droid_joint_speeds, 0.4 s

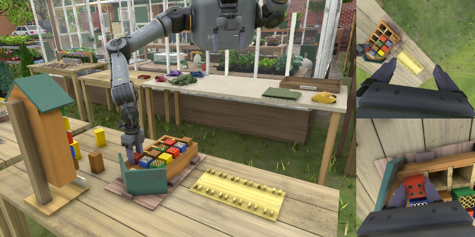R joints 52 58 -81 73 -62 -11 46, 448 -462 104, 0 0 -100, -81 58 0, 43. L joints 143 4 -109 117 -50 40 -152, 318 -40 527, 0 0 -100, 0 100 0, 94. Torso joints 735. Base. Camera 1383 -300 657, -93 3 -38, 5 100 -5

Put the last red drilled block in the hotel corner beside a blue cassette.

[0.00, 0.00, 0.00, 0.00, 0.00, 0.00, 0.00, 0.38, 0.00, 0.00, 0.00, 0.00, 0.00, 0.00, 0.00, 0.00, 0.000, 0.000, 0.000, 0.000]
